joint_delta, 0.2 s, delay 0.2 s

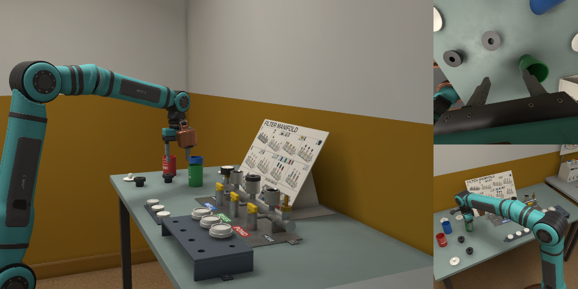R joints -32 8 95 0 76 115, 635 358 107, 0 0 -100, 99 12 0, 68. Camera 380 -1315 439, 24 96 -16, 97 -24 0

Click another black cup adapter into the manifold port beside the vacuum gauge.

R441522515504463558500
